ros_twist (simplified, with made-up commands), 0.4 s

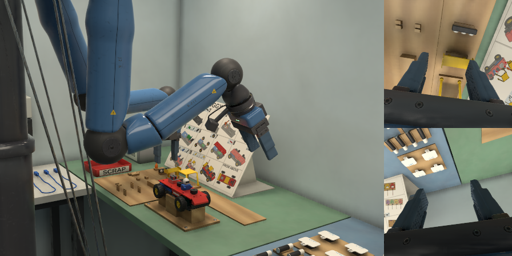R 439 -281 259, 50 -7 -87, 14 99 0, 68. L 516 295 76, 0 -1 -100, 100 0 0, 60. Base. Camera -414 -1189 595, 56 80 -23, 82 -57 2

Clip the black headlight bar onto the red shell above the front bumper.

right_twist: {linear: {x: 0.000, y: 0.000, z: 0.000}, angular: {x: 0.00, y: 0.00, z: 0.00}}
right_gripper: {position: 0.068}
left_twist: {linear: {x: 0.043, y: 0.102, z: -0.064}, angular: {x: 0.00, y: 0.00, z: 0.00}}
left_gripper: {position: 0.060}
cmd_vel: {linear: {x: 0.000, y: 0.000}, angular: {z: 0.000}}
